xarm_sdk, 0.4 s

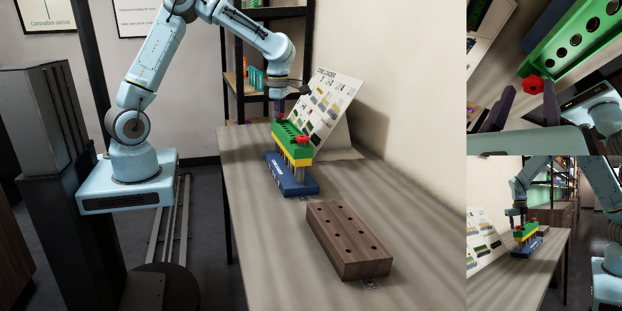R 540 -19 172, 0 -1 -100, -56 -83 1, 46. Base. Camera 295 -897 428, 10 91 -40, 99 -12 -4
arm.set_servo_cartesian([539.9, -19.2, 172.3, 179.6, -0.2, -33.7])
arm.set_gripper_position(546)
base.move(0.0, 0.0, 0.0)

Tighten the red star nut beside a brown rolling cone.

arm.set_servo_cartesian([532.9, -22.2, 200.0, 179.9, -1.6, -29.8])
arm.set_gripper_position(696)
base.move(0.0, 0.2, 0.0)
